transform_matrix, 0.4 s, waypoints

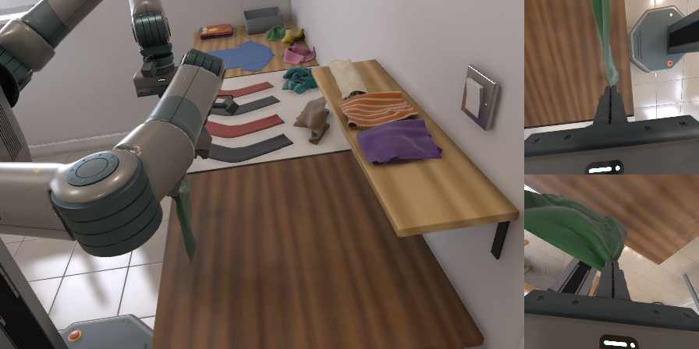R 470 -81 1030, -42 0 -91, 34 -93 -16, 2. L 466 150 1032, 0 -6 -100, -100 0 0, 2. Base. Camera 643 -810 1528, 2 83 -56, 99 -10 -11
right matrix: 0.843 0.337 -0.419 0.470 0.372 -0.928 0.001 -0.081 -0.389 -0.156 -0.908 1.030; gripper: 0.002
left matrix: 0.003 -1.000 0.002 0.466 -0.998 -0.004 -0.057 0.150 0.057 -0.002 -0.998 1.032; gripper: 0.002
base: 0.000 0.000 0.000

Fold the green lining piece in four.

right matrix: 0.843 0.336 -0.419 0.470 0.371 -0.929 0.001 -0.081 -0.389 -0.157 -0.908 1.031; gripper: 0.000
left matrix: 0.002 -1.000 0.002 0.466 -0.998 -0.002 -0.057 0.149 0.057 -0.002 -0.998 1.032; gripper: 0.000
